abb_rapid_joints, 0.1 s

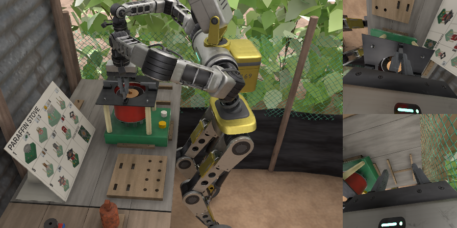R joints 115 69 -108 100 -80 94 42, 423 -363 236, 0 0 -100, -20 -98 0, 64. L joints 121 22 -109 98 -62 81 148, 414 53 271, 0 0 -100, 98 -20 0, 9. Torso joints 397. Base. Camera 363 1114 947, -10 -79 -60, -99 13 0
T_ROB_R: MoveAbsJ [115.1,68.6,-108.0,100.4,-80.3,94.1,42.2], vmax, fine, tool0;
T_ROB_R: g_MoveTo 63.6;
T_ROB_L: MoveAbsJ [121.2,21.6,-108.5,97.9,-62.1,81.1,147.8], vmax, fine, tool0;
T_ROB_L: g_MoveTo 9.2;
Set_torso [396.7];
Set_base [0.0,0.0,0.0];

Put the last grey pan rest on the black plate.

T_ROB_L: MoveAbsJ [120.9,21.8,-108.7,98.6,-62.5,80.6,148.1], vmax, fine, tool0;
T_ROB_L: g_MoveTo 6.2;
